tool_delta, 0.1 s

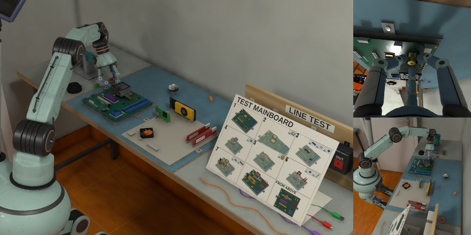R -302 1101 2015, 26 93 -27, 92 -16 36, 24, tips 0 -20 146, 17 10 146, -17 10 146. Base. Camera 1148, 0 54 84, 100 0 0

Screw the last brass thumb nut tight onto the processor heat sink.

R500500500500501445501t500501500i500500500m500500500 B500500500
